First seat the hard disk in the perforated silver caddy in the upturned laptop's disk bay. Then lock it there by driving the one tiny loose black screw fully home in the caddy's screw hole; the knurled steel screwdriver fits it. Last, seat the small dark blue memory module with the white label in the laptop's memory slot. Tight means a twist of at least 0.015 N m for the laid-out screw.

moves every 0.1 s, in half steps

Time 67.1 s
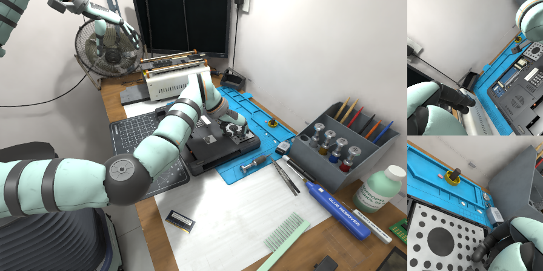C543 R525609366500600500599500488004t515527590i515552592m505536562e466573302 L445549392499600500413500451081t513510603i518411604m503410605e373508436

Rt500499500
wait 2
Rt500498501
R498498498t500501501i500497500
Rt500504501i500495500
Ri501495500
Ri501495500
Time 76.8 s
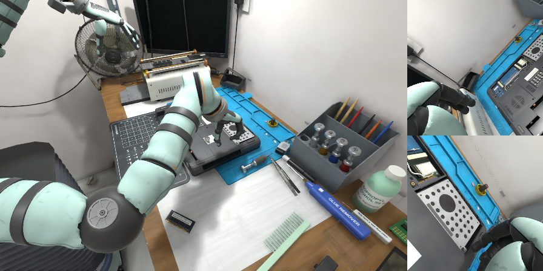C543 R520601354500599484588507546049t515504605i516579606m504553597e467570283 L445549392499600500413500451081t513510603i518411604m503410605e373508436

Rt498486498m502534507
Ri502503499m501517500
hold
Rt500504501i501497500m500495500
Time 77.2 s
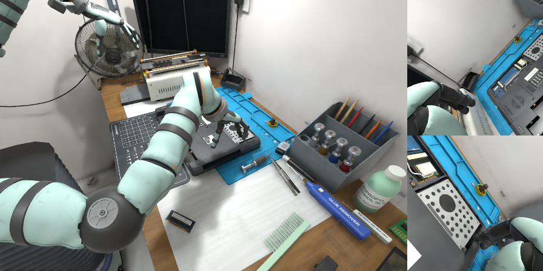C543 R520601354500599484588507546081t513490603i520587605m505589605e467570283 L445549392499600500413500451081t513510603i518411604m503410605e373508436

Rt500509501i500492500m500488500
Rt500514501i500489500m500488500
Rt500512500m500494500
Rt500505500i500498499m500495500
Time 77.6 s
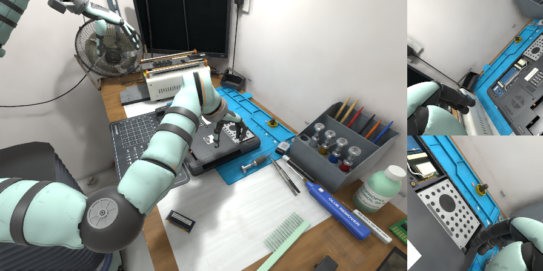C543 R520601354500599484588507546061t513503605i520576605m505577605e467570283 L445549392499600500413500451081t513510603i518411604m503410605e373508436

Rt500501500m500499500
Rt500506500i500497500m500496500
Rt500502500i500497500m500498500
R498498500t500503500
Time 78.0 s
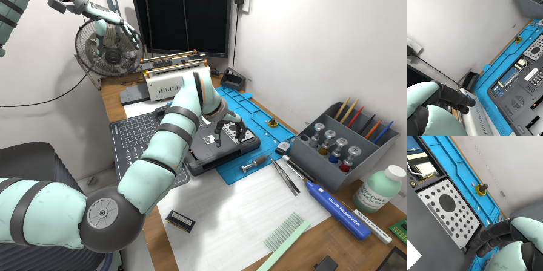C543 R520601354500599484588507546053t513507605i520574605m505573605e467570283 L445549392499600500413500451081t513510603i518411604m503410605e373508436

Rt500498500m500499500
hold
R496498501
hold
R498498500
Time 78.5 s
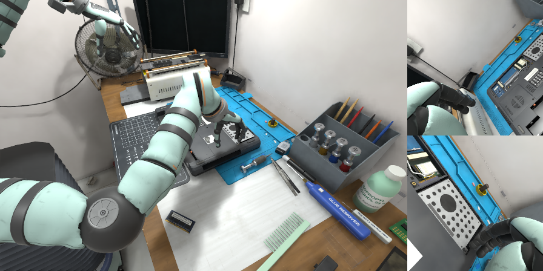C543 R520601354500599484588507546055t513506605i520573605m505573605e467571283 L445549392499600500413500451081t513510603i518411604m503410605e373508436

hold
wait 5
R498500498
R497504496
R497506496
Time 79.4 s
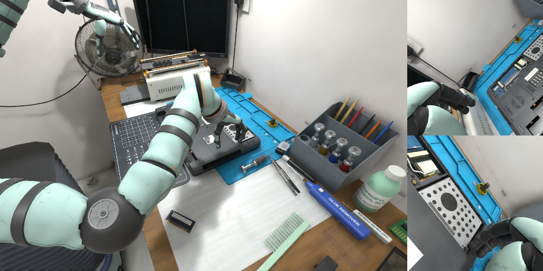C543 R520602353500599484588507546055t513506605i520573605m505573605e467571283 L445549392499600500413500451081t513510603i518411604m503410605e373508436

R497504496
R498500498
hold
hold
R496498501
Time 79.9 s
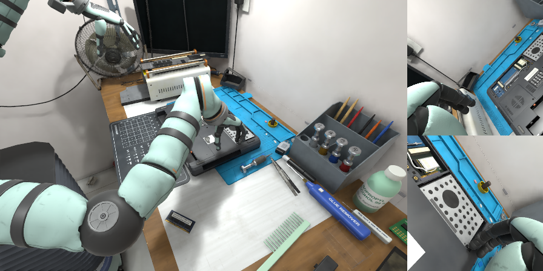C543 R520603353500599484588507546055t513506605i520573605m505573605e467572283 L445549392499600500413500451081t513510603i518411604m503410605e373508436

R496500503
hold
R496498501
R496500499
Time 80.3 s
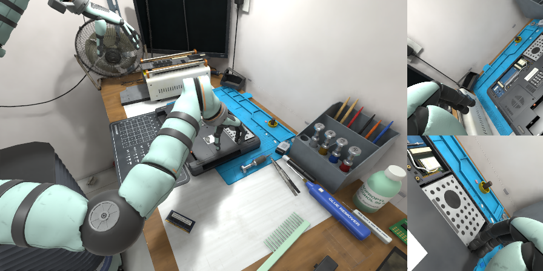C543 R520604353500599484588507546055t513506605i520573605m505573605e467572283 L445549392499600500413500451081t513510603i518411604m503410605e373508436

hold
hold
Ri501499500
hold
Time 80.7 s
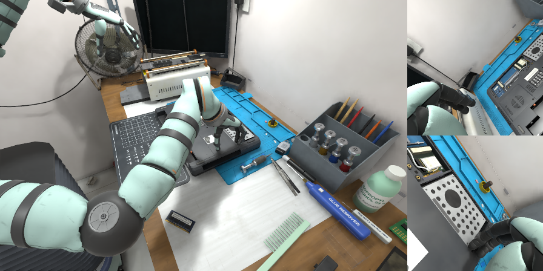C543 R520604353500599484588507546055t513506605i520573605m505573605e467572283 L445549392499600500413500451081t513510603i518411604m503410605e373508436

R498498500
hold
hold
hold
R498498500
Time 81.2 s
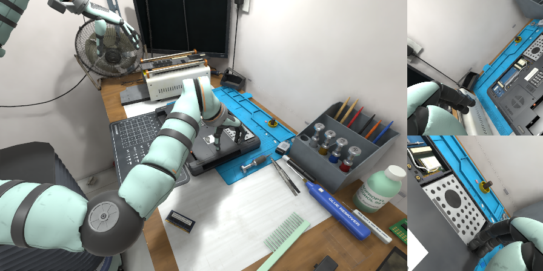C543 R520604353500599484588507546054t513506605i520573605m505573605e467572283 L445549392499600500413500451081t513510603i518411604m503410605e373508436

Ri499499501
R500498500
hold
R500500500
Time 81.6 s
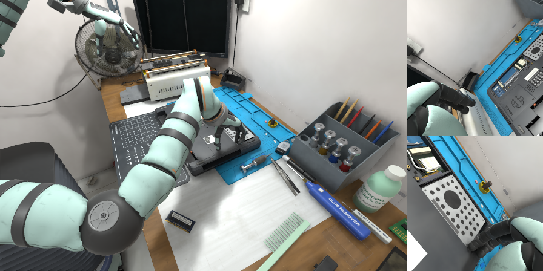C543 R520604354501599484588507546054t513506605i519572606m505573605e467572283 L445549392499600500413500451081t513510603i518411604m503410605e373508436

hold
Ri501501500
hold
R500498498i501500499
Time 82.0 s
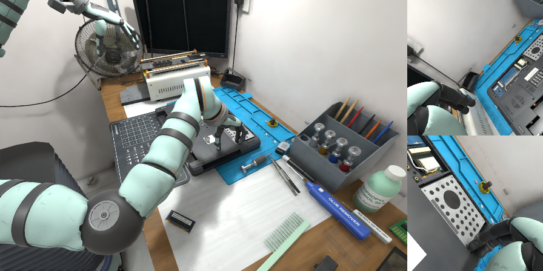C543 R520604354501599485588507546054t513506605i520573606m505573605e467572283 L445549392499600500413500451081t513510603i518411604m503410605e374508436

hold
hold
hold
hold
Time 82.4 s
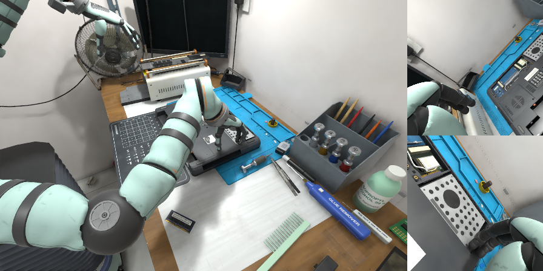C543 R520605354500599484588507546054t513506605i521573605m505573605e467572283 L445549392499600500413500451081t513510603i518411604m503410605e373508436

Ri499499500
hold
hold
hold
hold
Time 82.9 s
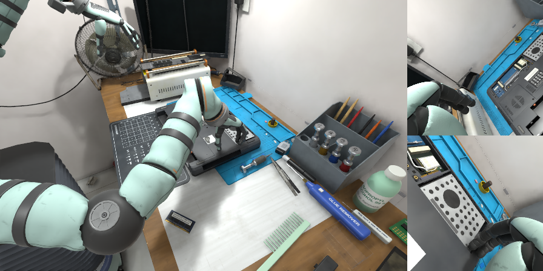C543 R520605353500599484588507546054t513506605i520573605m505573605e467572283 L445549392499600500413500451081t513510603i518411604m503410605e373508436

Ri500499501
hold
hold
Ri500499500
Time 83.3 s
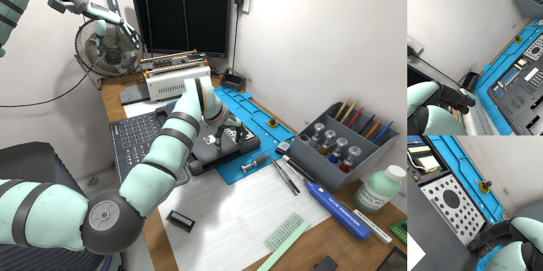C543 R520604354500599484588507546054t513506605i520573606m505573605e467572283 L445549392499600500413500451081t513510603i518411604m503410605e373508436

R498496500
R498494500
R498492498
R496488499
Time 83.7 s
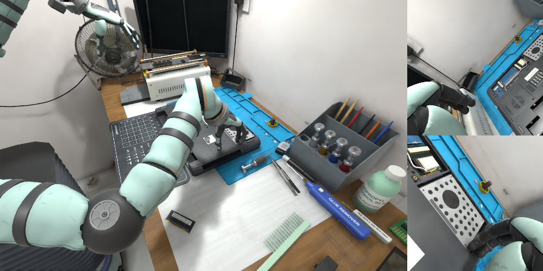C543 R521604353500599484588507546054t513506605i520572606m505573605e467572283 L445549392499600500413500451081t513510603i518411604m503410605e373508436

R496486501
hold
hold
hold
R496498501
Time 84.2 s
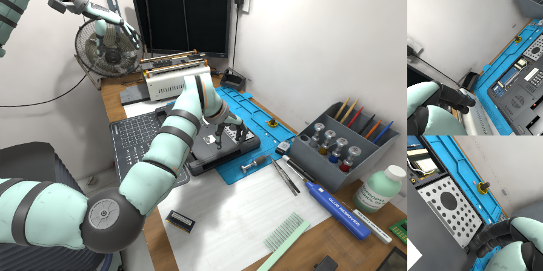C543 R520603354500599484588507546054t513506605i520572606m505573605e467571283 L445549392499600500413500451081t513510603i518411604m503410605e373508436

R496502501
R496502501
R496500499
R496500499
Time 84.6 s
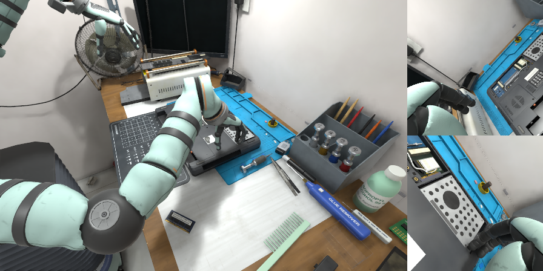C543 R520604354500599484588507546054t513506605i520572606m505573605e467572283 L445549392499600500413500451081t513510603i518411604m503410605e373508436

hold
R498498500
R498500500
hold
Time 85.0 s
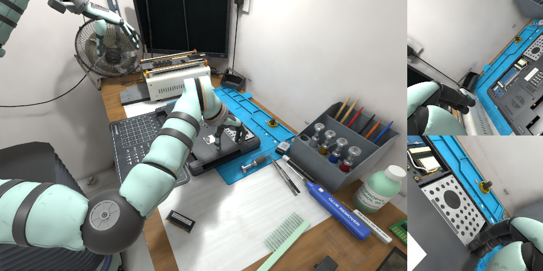C543 R520604354500599484588507546054t513506605i520572606m505573605e467572283 L445549392499600500413500451081t513510603i518411604m503410605e373508436

Ri500501500
hold
hold
hold
R498498498
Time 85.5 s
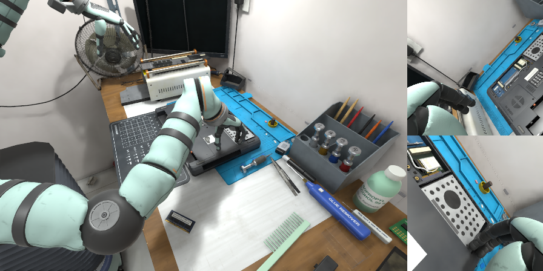C543 R520604354500599484588507546054t513506605i520572605m505573605e467572283 L445549392499600500413500451081t513510603i518411604m503410605e373508436

R500498498
hold
hold
R500498498
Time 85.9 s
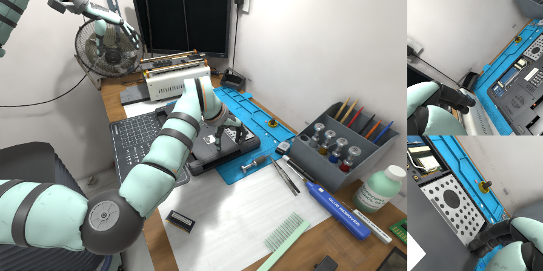C543 R520604353500599484588507546054t513506605i520573605m505573605e467572283 L445549392499600500413500451081t513510603i518411604m503410605e373508436

hold
hold
R498498498
Ri501499499
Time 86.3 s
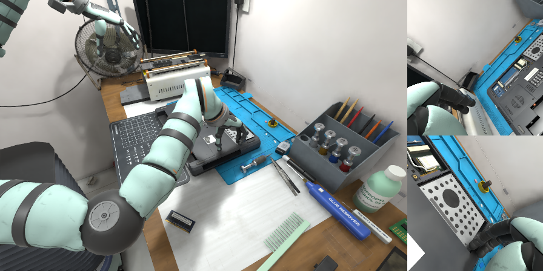C543 R521605353500599484588507546055t513506605i520574605m505573605e467572283 L445549392499600500413500451081t513510603i518411604m503410605e373508436

R500498498
hold
Ri500499500
R498496498
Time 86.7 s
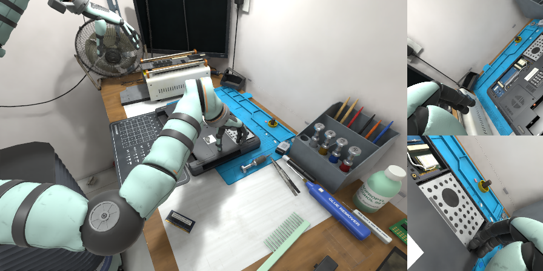C543 R521605353500599484588507546055t513506605i521573604m505573605e467572283 L445549392499600500413500451081t513510603i518411604m503410605e373508436

Ri499499501
R498498498
R500498498
hold
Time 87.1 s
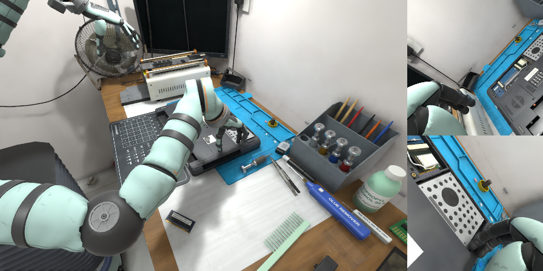C543 R521605353500599484588507546054t513506605i520573605m505573605e467572283 L445549392499600500413500451081t513510603i518411604m503410605e373508436

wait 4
R498500498
hold
R497500496
hold
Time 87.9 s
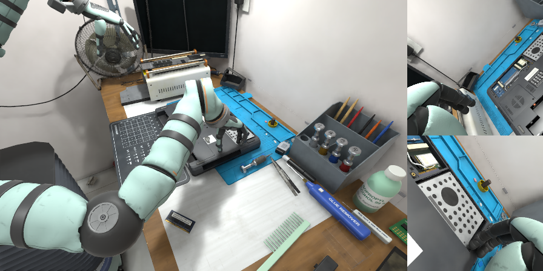C543 R521605353501599485588507546055t513506605i520573605m505573605e467573283 L445549392499600500413500451081t513510603i518411604m503410605e373508436

hold
R500498498
R500496498i499499500
R498494498
hold
R498488498
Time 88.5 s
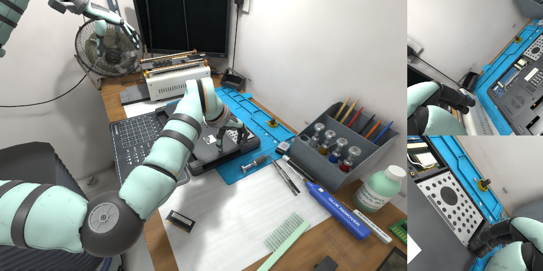C543 R521605352500599484588507546054t513506605i519572605m505573605e467572283 L445549392499600500413500451081t513510603i518411604m503410605e373508436

R500480498
R506474497
R511472494i501500500
R507482495
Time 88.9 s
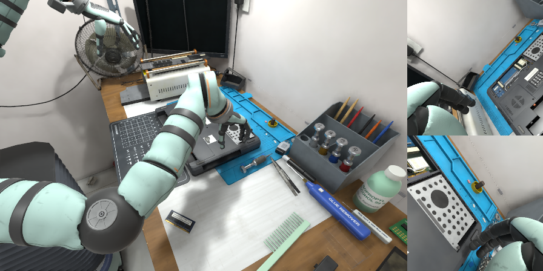C543 R523600351500599484588507546054t513506605i520572605m505573605e467570283 L445549392499600500413500451081t513510603i518411604m503410605e373508436

R502492498
hold
hold
R491506504
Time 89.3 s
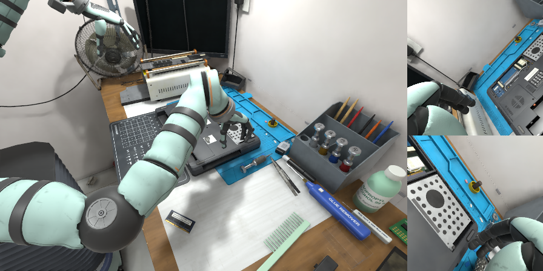C543 R523600351500599484588507546054t513506605i520572605m505573605e468570283 L445549392499600500413500451081t513510603i518411604m503410605e373508436

R485514507
R485514507
R489512504
R493508503502500500500
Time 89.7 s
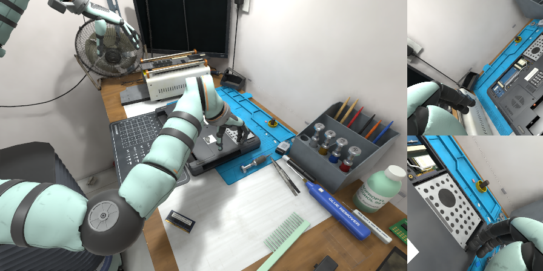C543 R521604353500599484588507546054t513506605i520572605m505573605e467572283 L445549392499600500413500451081t513510603i518411604m503410605e373508436

R494504501
R496502499
hold
R498500500
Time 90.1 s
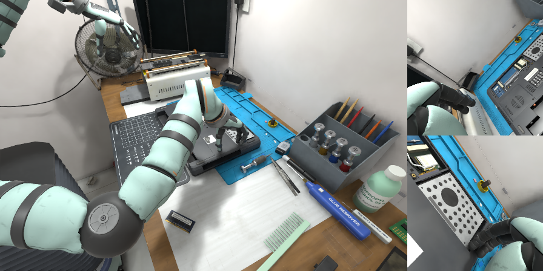C543 R521605353500599485588507546054t513506605i520572605m505573605e467573282 L445549392499600500413500451081t513510603i518411604m503410605e373508436

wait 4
R498498500i499501500
hold
hold
R500498498
hold
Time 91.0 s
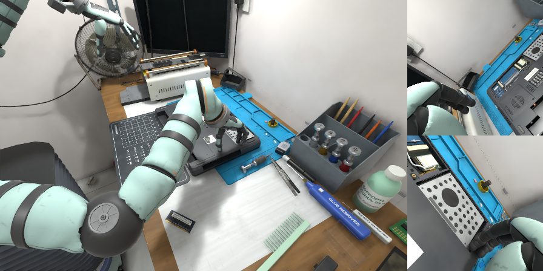C543 R521605353501599485588506546054t513506605i520572605m505573605e467573283 L445549392499600500413500451081t513510603i518411604m503410605e373508436

hold
R496498499i500501500
hold
R496498499
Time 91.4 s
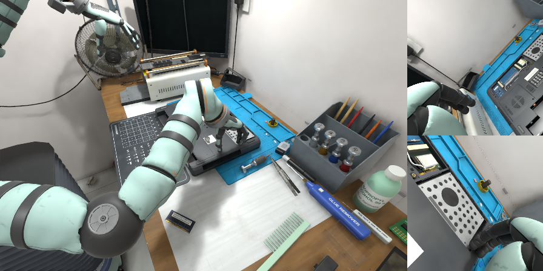C543 R521605353501599485588506546055t513506605i520574605m505573605e467573282 L445549392499600500413500451081t513510603i518411604m503410605e373508436

Ri501500500
hold
R498498502
hold
R498498500i500499500
R498498498
Ri500499500
hold
Ri500498500
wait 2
R498496498
hold
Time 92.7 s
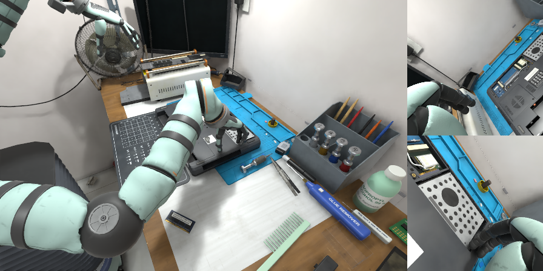C543 R521605353501599485588506546055t513506605i520573605m505573605e467573282 L445549392499600500413500451081t513510603i518411604m503410605e373508436

R498494500i500498501
R498492500e501492506
R498486498
R500478498i500501500
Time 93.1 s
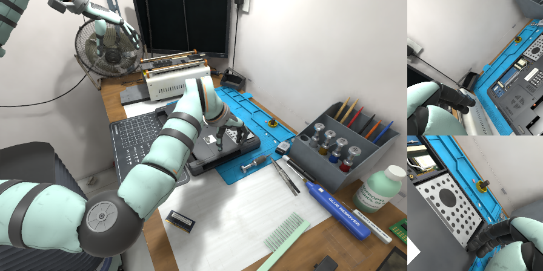C543 R521603352500599485588507546054t513506605i520571606m505573605e467571282 L445549392499600500413500451081t513510603i518411604m503410605e373508436

R506474497
R511474494
R507484495
hold
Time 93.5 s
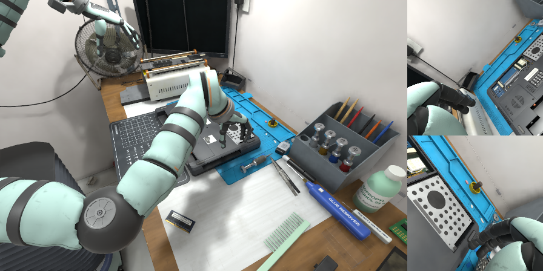C543 R523600352500599485588507546054t513506605i520573606m505573605e467569283 L445549392499600500413500451081t513510603i518411604m503410605e373508436

R498494500500500500500
hold
hold
R502492498502504500500
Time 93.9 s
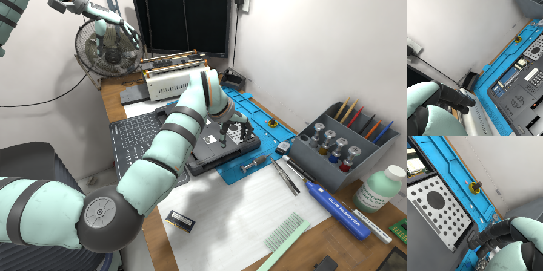C543 R523599352500599485589507546054t513506605i520573606m505573605e468569283 L445549392499600500413500451081t513510603i518411604m503410605e373508436

R507488495504510497500t500503500i500499500m500497500
R513486491509522496500t500505500i500494500m500495500
R516486489515536493500i500491500m500495500
R514490489519546492500t500505500i500497500m500495500
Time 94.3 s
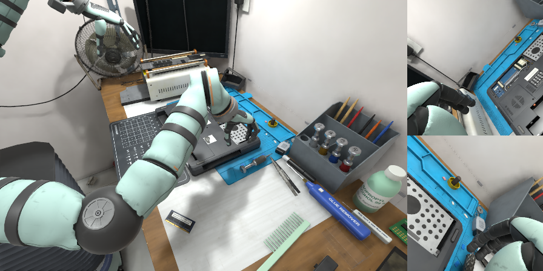C543 R527597350501600494597500526045t513510605i520566606m505568605e468568282 L445549392499600500413500451081t513510603i518411604m503410605e373508436

R513496491521550492500t500504500i500496499m500495500
R513496491520552490500t500504500
R513496491520554490500t500501500i500497500m500499500
R511498492522554490500t500506499i499496499m500498499
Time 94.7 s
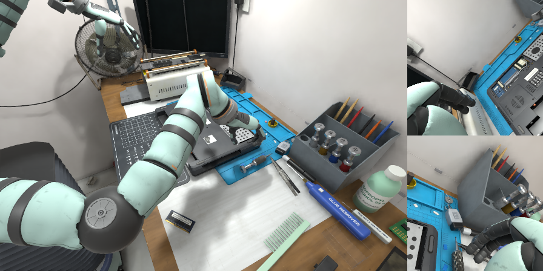C543 R531597348509599509599493485038t513513605i520564605m505564605e467570283 L445549392499600500413500451081t513510603i518411604m503410605e373508436

R510498490522554490500t500501500i499500500m500499500
R510496490522554490500t500505500i500498500m500497500
R511496492522554490500t500499500i500502500m500500501
R511498494522554490500i500501500m500501500
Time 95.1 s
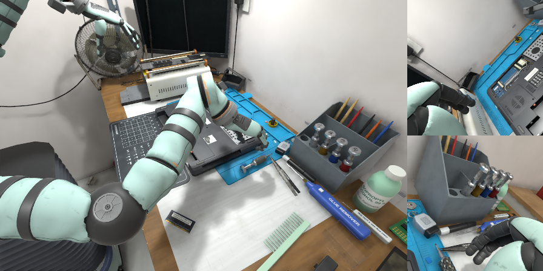C543 R534597347522595520583492445034t513517604i520563605m505562605e467572286 L445549392499600500413500451081t513510603i518411604m503410605e373508436

R509498494520554490500
R509500492521552492500e501502535
R511506492519548492500
R513518493513536493500
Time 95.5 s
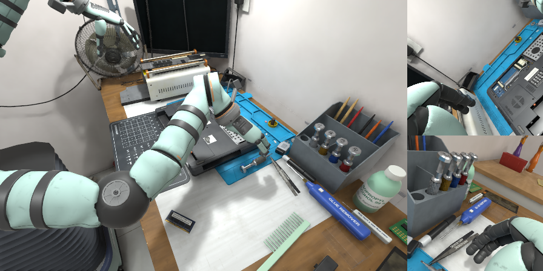C543 R538599345536591523556498417036t513515604i520564605m505564605e467573293 L445549392499600500413500451081t513510603i518411604m503410605e373508436

R511530494509522494500
R507530495506510497500
R505522493
R500510498
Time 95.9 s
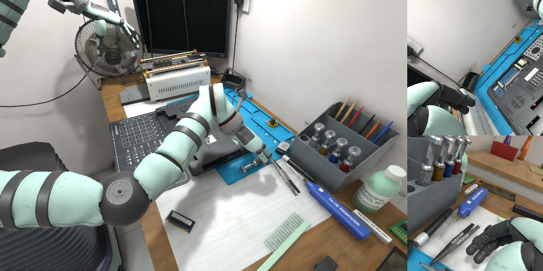C543 R540605344539589523550500414036t513515604i520564605m505564605e467576294 L445549392499600500413500451081t513510603i518411604m503410605e373508436

hold
hold
hold
R496510499500502500500
R493522497
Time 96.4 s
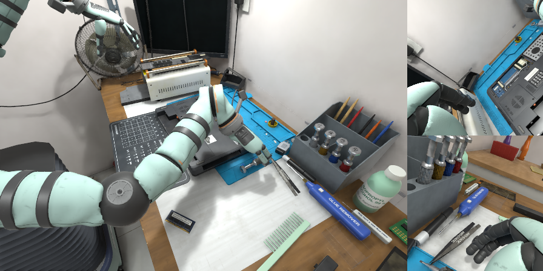C543 R540607344539589523550500413036t513515604i520564605m505564605e466577295 L445549392499600500413500451081t513510603i518411604m503410605e373508436

R496522499
R496516499
R496514499
R496514499
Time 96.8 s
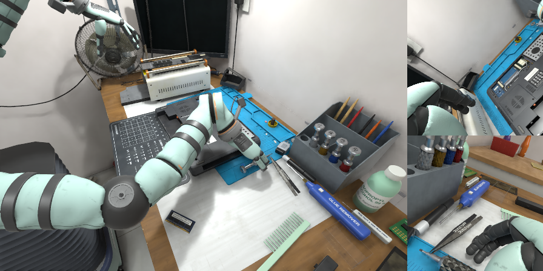C543 R540612344539589523550500413036t513515604i520564605m505564605e466579294 L445549392499600500413500451081t513510603i518411604m503410605e373508436

hold
hold
R498496500
hold
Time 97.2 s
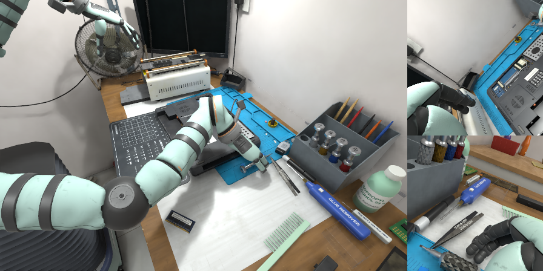C543 R540613344539589523550500413036t513515604i520564605m505564605e466579295 L445549392499600500413500451081t513510603i518411604m503410605e373508436

hold
Rt500503500i500498500m500497500
Rt500505500i500496500m500495500
hold
Rt500504500i500496500m500495500
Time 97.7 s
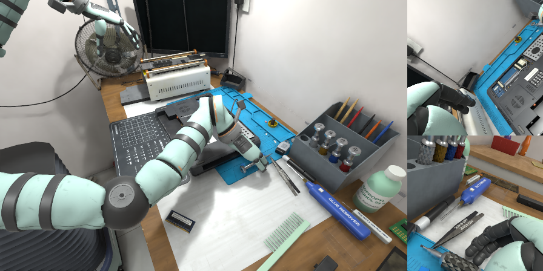C543 R540613344539589523550500413029t513519604i520560605m505560605e466579295 L445549392499600500413500451081t513510603i518411604m503410605e373508436

Rt500503500i500496500m500495500
Rt500503500i500496500m500495500
Rt500503500i500496500m500497499
Rt500503500i500496500m500499499
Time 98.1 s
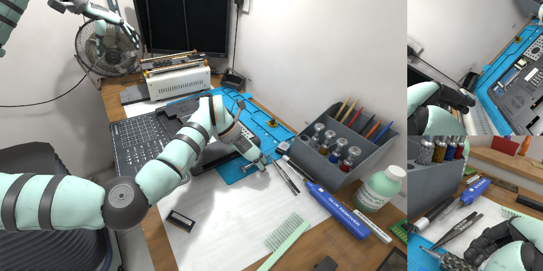C543 R540613344539589522550500413023t513522604i520556605m505558606e466579295 L445549392499600500413500451081t513510603i518411604m503410605e373508436

Rt500504500i500496500
Ri500496500
Rt499499500i500496500m500499500
Rt500501500i500500499
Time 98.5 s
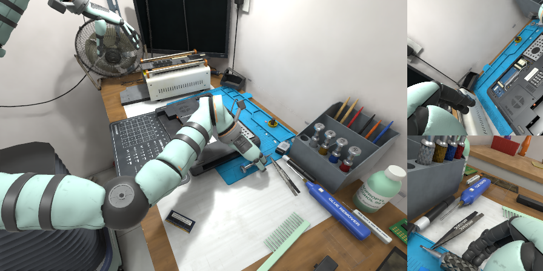C543 R540613344539589523550500413019t513524605i520553605m505559605e466579295 L445549392499600500413500451081t513510603i518411604m503410605e373508436

Rt500506498i500498499m500496499
Rt501511497i499497499m500495498
Rm500494498
Ri499495499
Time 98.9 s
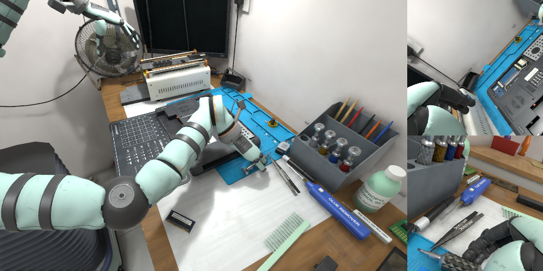C543 R540613344539589523550500413016t513527603i520554605m506559605e466579295 L445549392499600500413500451081t513510603i518411604m503410605e373508436

R496494501t501506499i499493498m500494498
R496486501
R496476501498500498500
R496464501492492502500t502508498i499492498
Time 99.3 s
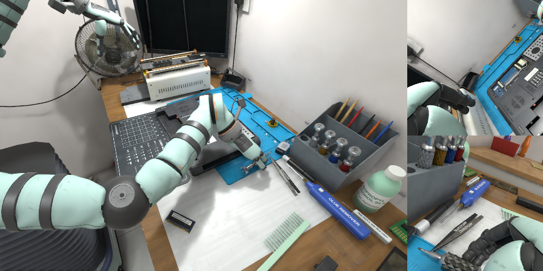C543 R540611344539589522550499413015t512526604i520553605m506555604e466579295 L445549392499600500413500451081t513510603i518411604m503410605e373508436

R498458500485482505500
R500462502473470507500
R501472504463458509500
R502478508460452512500t502510497m499498500e503472507
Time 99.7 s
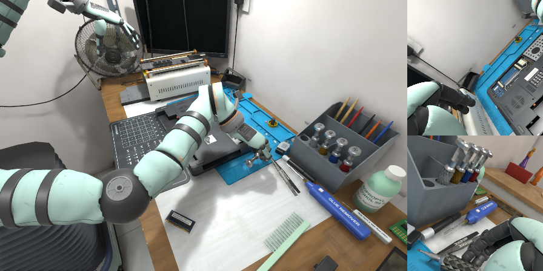C543 R540604345530595512568487428015t512526604i520552605m506555604e467574295 L445549392499600500413500451081t513510603i518411604m503410605e373508436

R502480508456450513500
R501478506456448513500
R499480506456448513500
R499482506456448513500
